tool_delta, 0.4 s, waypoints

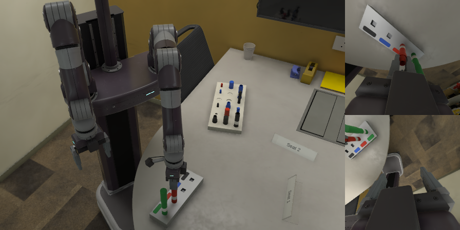R -284 867 776, 0 100 0, -84 0 -54, 94. L -10 1040 799, -1 100 0, -11 0 -99, 18. Base. Camera 1184, -1 65 76, 100 1 0

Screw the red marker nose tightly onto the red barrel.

R500500500 L500500502500501562482 B500500500
